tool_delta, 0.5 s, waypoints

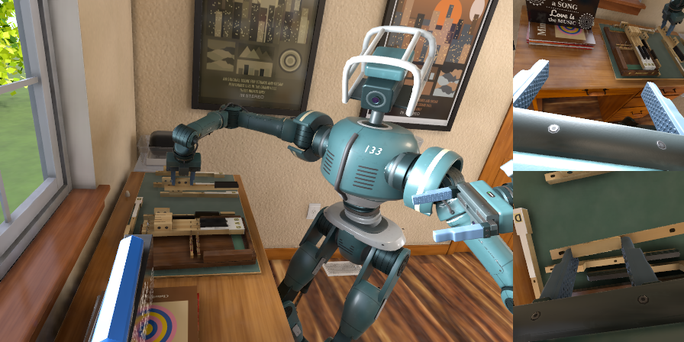R -208 484 991, -10 92 37, 97 0 24, 51. L 370 274 519, -90 41 15, 12 -9 99, 110. Base. Camera 631, 4 39 92, 99 -11 0

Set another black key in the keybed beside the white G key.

R317437434499500502489 L500500500500500500500 B500500500
